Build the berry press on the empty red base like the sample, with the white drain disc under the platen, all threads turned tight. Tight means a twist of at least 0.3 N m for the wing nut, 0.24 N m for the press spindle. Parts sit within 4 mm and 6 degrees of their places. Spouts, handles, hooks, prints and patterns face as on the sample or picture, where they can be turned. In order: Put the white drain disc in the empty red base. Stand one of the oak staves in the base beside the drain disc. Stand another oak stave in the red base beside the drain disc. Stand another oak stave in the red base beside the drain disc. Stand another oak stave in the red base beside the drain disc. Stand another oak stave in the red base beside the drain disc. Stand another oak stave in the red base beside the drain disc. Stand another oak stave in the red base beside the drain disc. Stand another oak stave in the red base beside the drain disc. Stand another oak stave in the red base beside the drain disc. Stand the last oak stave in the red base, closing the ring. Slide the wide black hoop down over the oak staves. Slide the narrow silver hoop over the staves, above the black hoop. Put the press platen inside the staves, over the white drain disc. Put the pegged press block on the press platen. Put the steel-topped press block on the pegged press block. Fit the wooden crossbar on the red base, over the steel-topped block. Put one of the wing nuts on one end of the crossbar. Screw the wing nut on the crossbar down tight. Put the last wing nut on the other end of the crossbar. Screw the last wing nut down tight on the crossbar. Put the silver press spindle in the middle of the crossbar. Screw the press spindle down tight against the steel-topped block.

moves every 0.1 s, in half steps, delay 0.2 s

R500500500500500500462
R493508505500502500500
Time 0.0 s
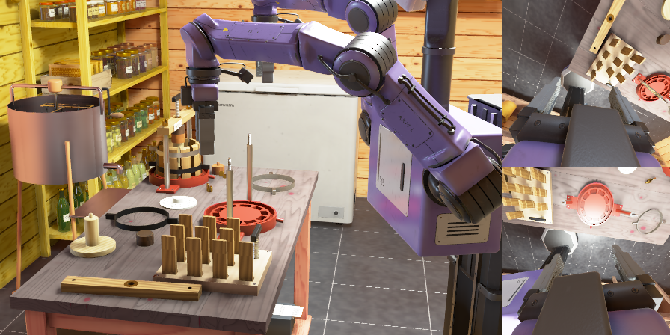C516 R509571697500600500485500599094e566524637 L477588588500600500485500599094e549540546

R484522513500504503500
R466548527499508504500
R447576542499512507500
R428600555499516507500
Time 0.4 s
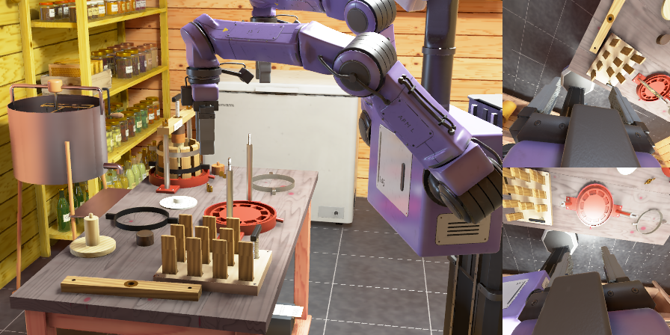C516 R507573698499600500487500599056e566524637 L477588588500600500485500599094e549540546

R418616565500518510500e413520549
R411622570500520510500e405528555
R410624572501520511500e404536560
R410624572501520511500e405544565
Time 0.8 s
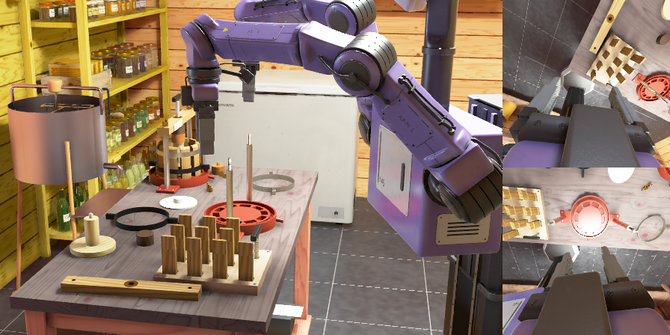C516 R494591708495600499496501600056e552526646 L477588588500600500485500599094e549540546

R410626572501520511500
R410626572501520511500
R409626573503520512500
R409626573503522512500
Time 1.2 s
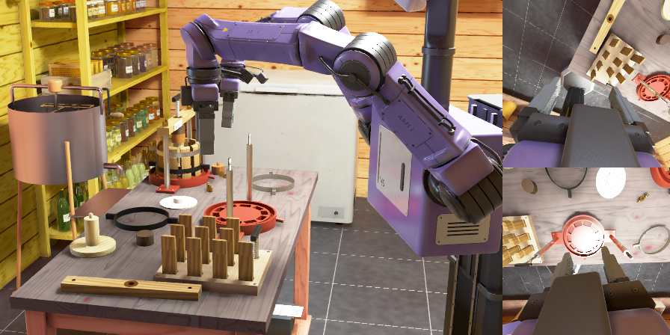C516 R480611720490599500508501600056e537534657 L477588588500600500485500599094e549540546

R409626573503522512500e423590572
R410624572503522512500e429602571
R410624572503520512500e434614570
R410624572503520512500
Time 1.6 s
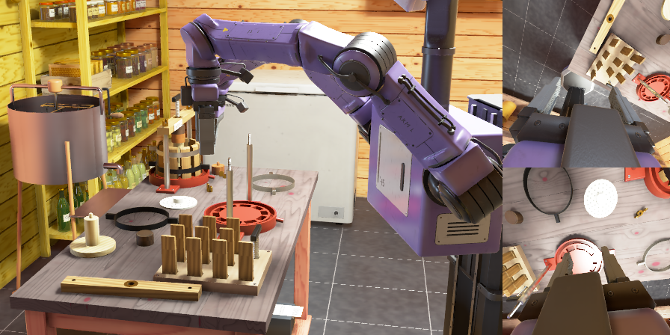C516 R467629731485599502518501598056e527544667 L477588588500600500485500599094e549540546

R409624573504520511500
R414622570506520512500
R421620565504518511500
R439604548504514511500
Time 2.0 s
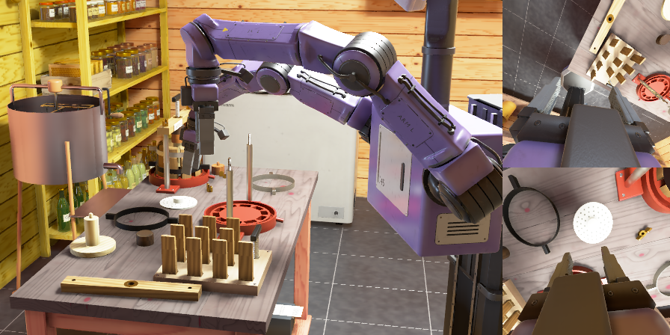C516 R452649742480598506529500596056e517563679 L477588588500600500485500599094e549539546

R461582533
R479552517
R491526505500502503500
hold
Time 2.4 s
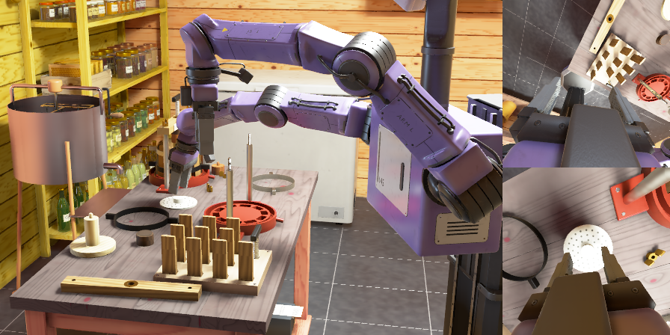C516 R443666750477597509536500593056e516587691 L476588588500600500485500599094e549539546

hold
hold
hold
hold
hold
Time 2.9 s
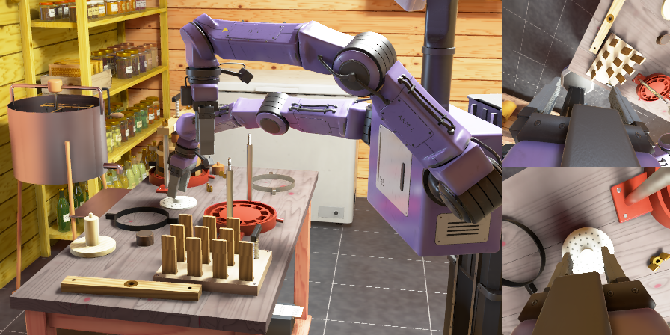C516 R442668751476597509537500593056e517593693 L477588588500600500485500599094e549540546

hold
R500510500
R500522500
R502532501
R500532503502502501500
R500522503
hold
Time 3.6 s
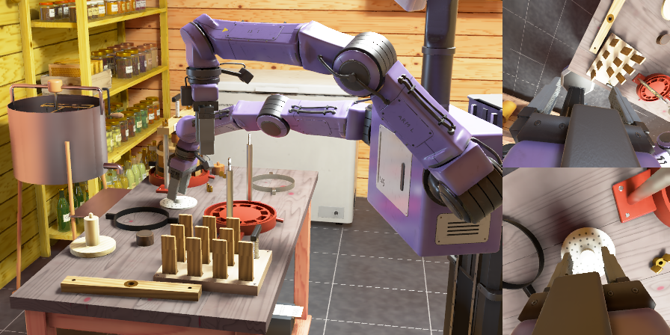C516 R442671750476597509537500593056e517595693 L477588588500600500485500599094e549540546

hold
hold
R501500498500500500471
hold
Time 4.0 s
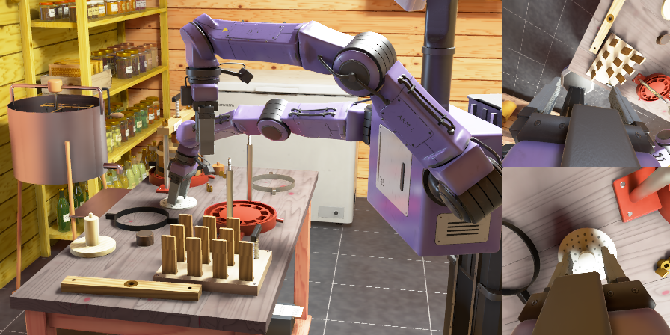C516 R442674751476596510537500593056e518597694 L477588588500600500485500599094e549540546

hold
R500498500500500500493
hold
hold
R500498500500500500504
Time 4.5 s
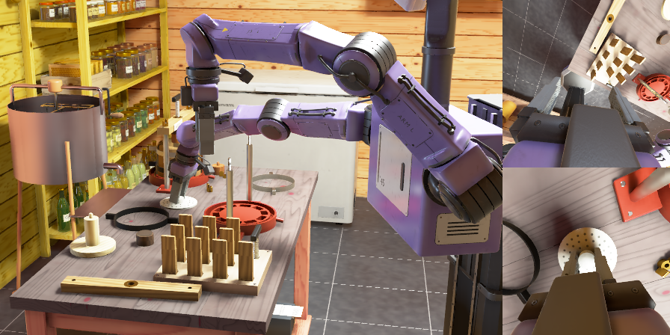C516 R442674751476596510537500593031e517597693 L477588588500600500485500599094e549540546

hold
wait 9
R504480495
R510462490
R527446475
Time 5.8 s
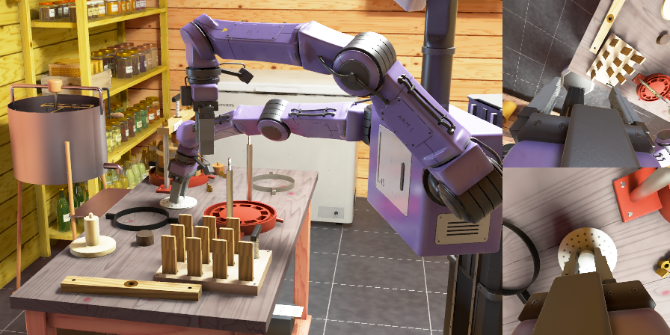C516 R442674751476597510537500593031e518597694 L477588588500600500485500599094e549540546

R547442460e480376435
R570446443e489364420
R595456425e501362412
R615470410e518364412
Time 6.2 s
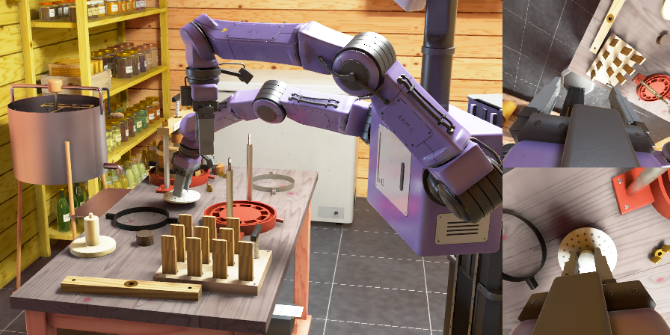C516 R447666747475596510537500593031e515584688 L477588588500600500485500599094e549540546

R627482401e530374420
R630490397e542388431
R630494397e550400443
R626498398e553412455
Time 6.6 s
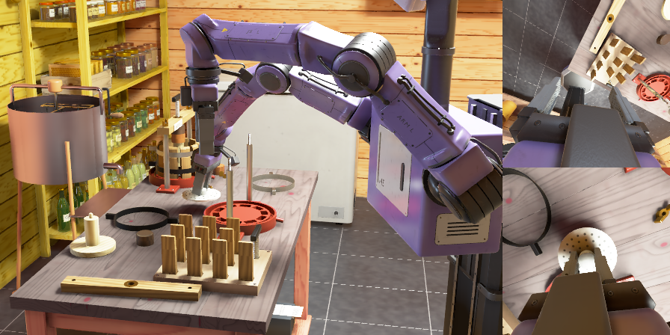C516 R464661733475596511537500593031e517561673 L477588588500600500485500599094e549540546

R618504405e555424469
R599514420e546444490
R570526443e529470508
R542528467
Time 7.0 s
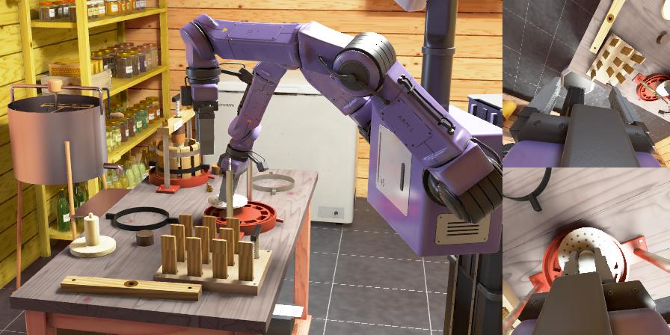C516 R484661717475596511538499593031e525545665 L477588588500600500485500599094e549540546

R517522485498498499500
hold
R501502498
hold
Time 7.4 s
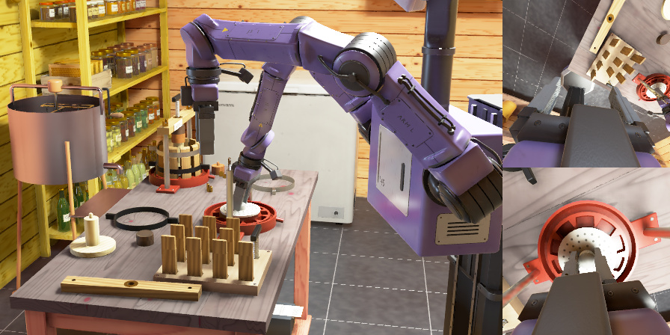C516 R491665711476596510537500593031e529542667 L477588588500600500485500599094e549540546

hold
hold
hold
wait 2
R501500498
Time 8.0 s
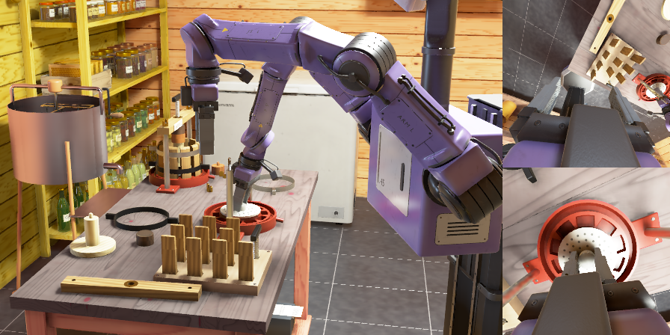C516 R491665711476597510537500593031e529542668 L477588588500600500485500599094e549540546

R501506498
R500510500
R500514500
R500512500
R500508500
hold
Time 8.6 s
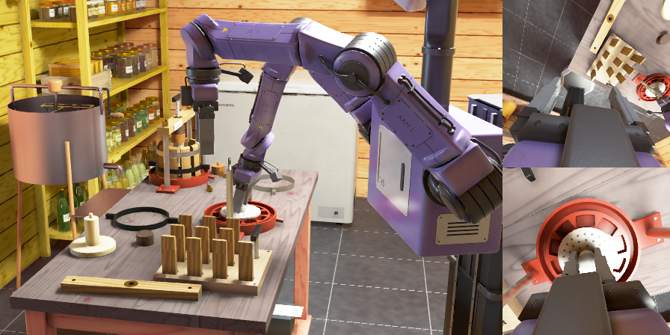C516 R491667711476597510537500593031e529542669 L477588588500600500485500599094e549540546

hold
hold
R500500500
hold
hold
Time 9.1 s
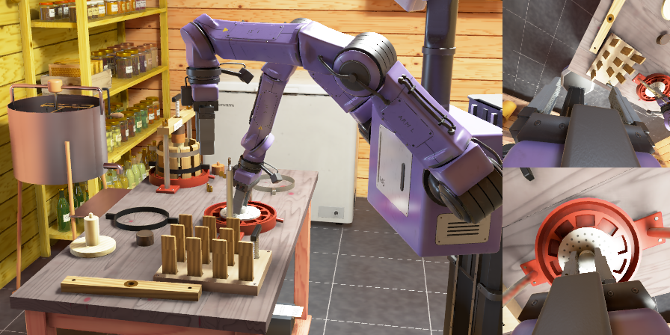C516 R491667711476597510537500593031e529543670 L477588588500600500485500599094e549540546

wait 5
R500500500500500500517
hold
hold
hold
R500498500
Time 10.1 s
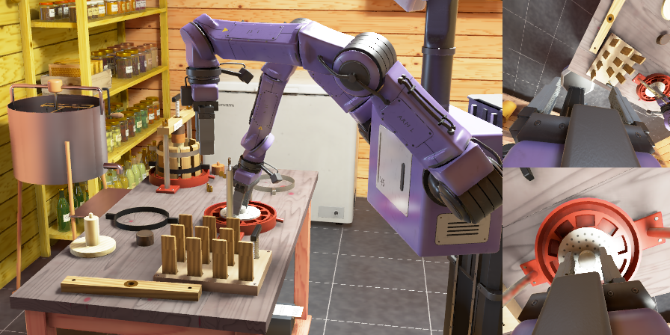C516 R491667711476597510537500593048e529543669 L477588588500600500485500599094e549540546

R500486500
R498466499
R487436484500500497500
R470412466499498494482
R442408438497494490500
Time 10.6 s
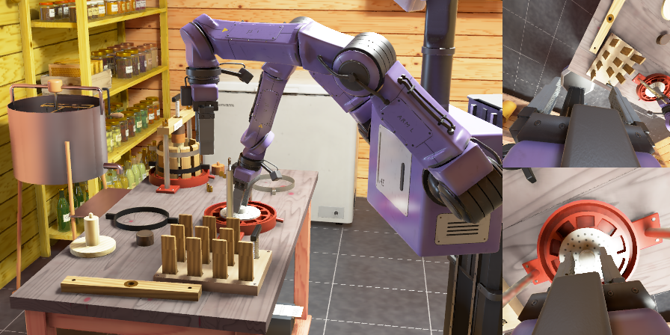C516 R491665711476597510537500593048e529542668 L477588588500600500485500599094e549540546

R416422413496490489500e496512379
R399444392494488485500e489528392
R396462380494488485500
R407470366494488482500e496522441
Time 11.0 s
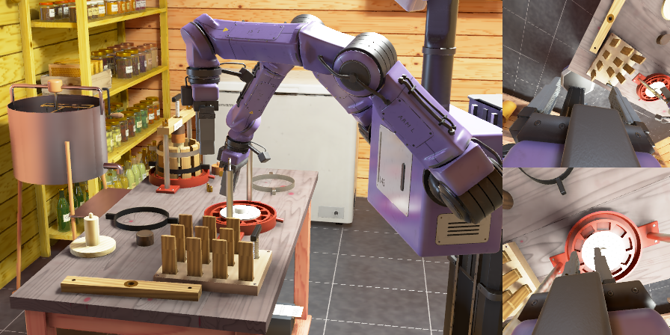C516 R481650701480598508533500594030e530540651 L477588588500600500485500599094e549540546

R421472355495488483500e506508467
R441470346495488483500e515492484
R457470341494488485500e518484496
R470474344494490485500e514486498
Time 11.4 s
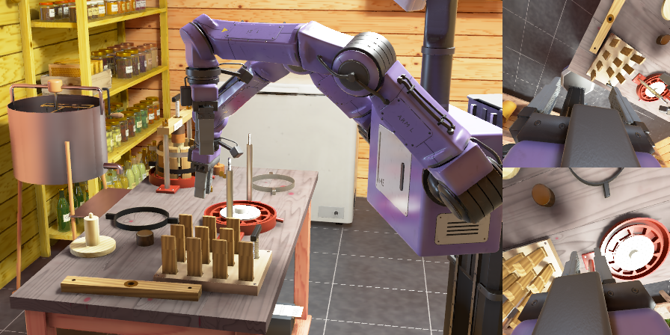C516 R466645680489599504527499596030e529544638 L476588588500600500485500599094e549540546

R478482350496490486500e507492501
R485498384496492489500e497504500
R489514420e490510497
R495520461
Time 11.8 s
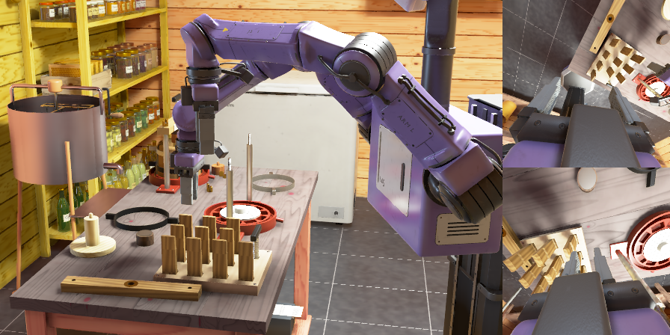C516 R461642655498600501521499598030e531542637 L477588588500600500485500599094e549540546

R498516483
hold
hold
hold
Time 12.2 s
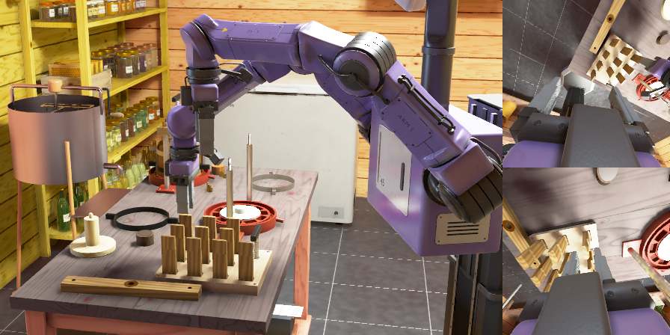C516 R460644647500600500519500598030e530544636 L477588588500600500485500599094e549539546

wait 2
R500516500
R500532500501500498500
R500548500
R500548500
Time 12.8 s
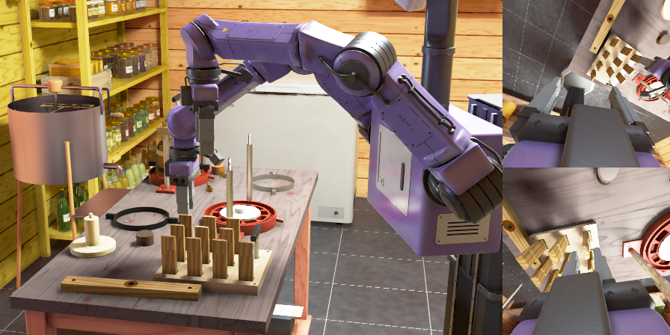C516 R460645647499600500519500598030e529545636 L477588588500600500485500599094e549539546

R500534500
R502518501500498500470
hold
hold
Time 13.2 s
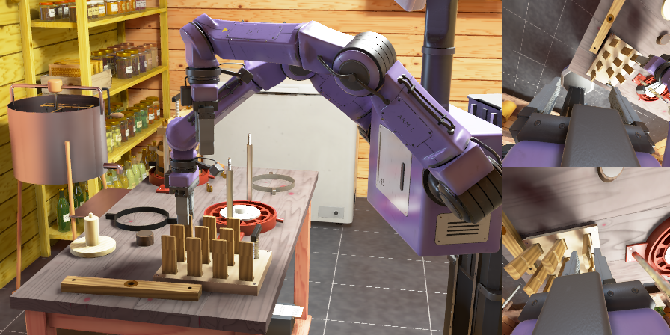C516 R460652647501600500519500598025e526548636 L476588588500600500485500599094e549539546

R500500500
R500496500
R500478500
R502454504
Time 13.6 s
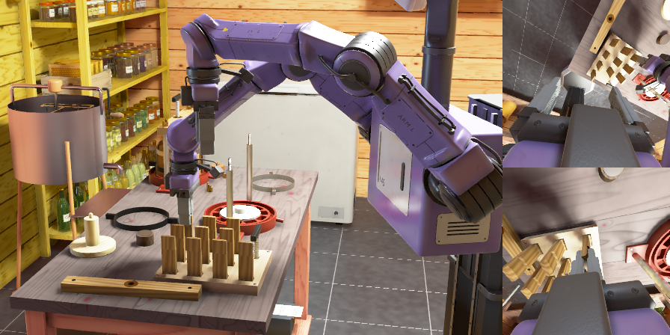C516 R460652647500600500518500598010e526548636 L477588588500600500485500599094e549539546

R507426526
R518410558500498500500
R532418604500494500500
R542436638500492500500e534452563
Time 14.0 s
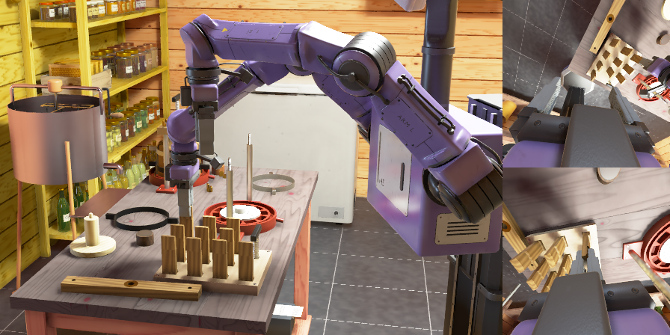C516 R461643650500600500518500598010e530543638 L477588588500600500485500599094e549539546

R550454659498490499500e529462574
R552462666500492500500
R554464667501490498500
R552466666501490498500
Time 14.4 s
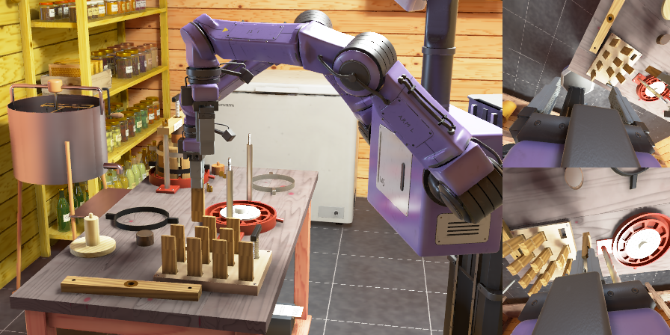C516 R467634670500600499514501599010e535537646 L477588588500600500485500599094e549540546

R550470662501490498500
R548478652500492500500
R537492621502494501500
R527508585
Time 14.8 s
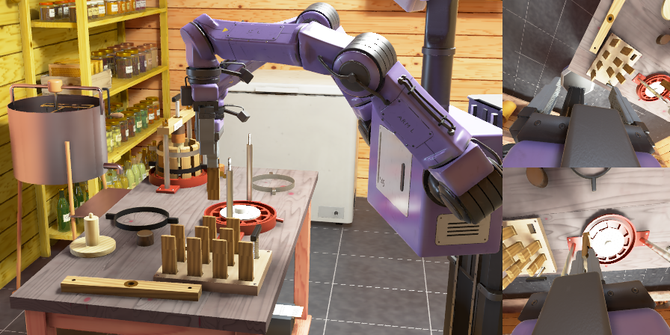C516 R476628700500600499508501600010e540532664 L477588588500600500485500599094e549540546

R512510546
R505508519
hold
hold
